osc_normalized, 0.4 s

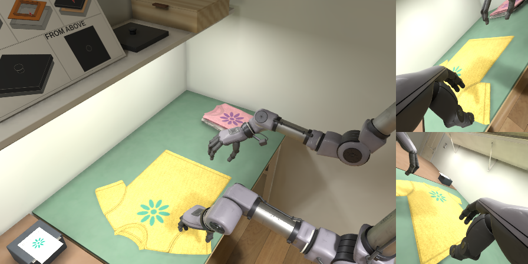R 603 -115 105, 23 24 -94, 73 60 33, 59, tips 15 10 124, 24 85 126, 5 83 125, -14 83 122, -36 83 110. L 505 202 83, 2 0 -100, -94 33 -2, 58, tips 15 -11 124, 24 -84 125, 5 -84 125, -14 -83 122, -36 -83 110. Base. Camera 204 718 938, 41 -68 -61, -85 -52 1

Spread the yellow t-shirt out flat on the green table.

[-0.108, -0.021, -0.111, -0.204, 0.150, 0.163, 0.00, -0.002, 0.023, 0.002, -0.001, -0.036, 0.000, 0.000, -0.033, 0.000, 0.002, -0.020, 0.000, 0.005, -0.026, 0.000, -0.020, -0.005, -0.082, 0.001, -0.001, -0.033, -0.01, 0.002, -0.033, -0.003, -0.002, 0.024, 0.000, 0.000, 0.014, 0.000, 0.002, 0.022, 0.000, 0.006, 0.020, -0.002, 0.000, 0.000, 0.000]
